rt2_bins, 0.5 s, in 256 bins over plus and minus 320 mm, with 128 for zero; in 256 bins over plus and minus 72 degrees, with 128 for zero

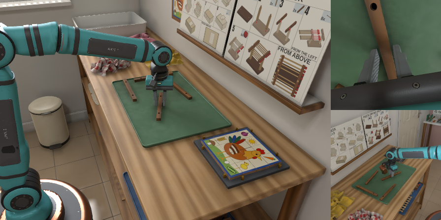R 662 -128 28, 0 0 -100, -77 64 0, 26. Camera 69 -945 646, 51 67 -55, 80 -61 0

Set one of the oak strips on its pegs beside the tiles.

0 128 128 135 128 128 128 219
